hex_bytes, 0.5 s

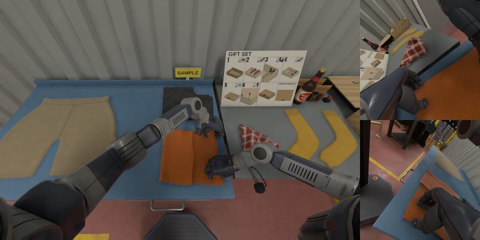R 157 670 208, -1 100 0, -100 -1 2, 32, tips 15 23 124, 21 71 125, 4 71 125, -12 71 122, -28 73 109. L 158 670 408, 0 100 0, -100 0 1, 33, tips 15 -23 124, 21 -71 125, 4 -70 125, -12 -72 121, -28 -74 109. Base. Head 0 53. Camera 1508, 0 80 61, 100 0 0

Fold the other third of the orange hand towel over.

8007FE810800800800BE37FE83A7FE7F97CC7FF80A7C17FD8007C17FF7FF7C6800800801812800800800BE17FF7CE80080185680880183E7F98008328008028507FD800800800800800
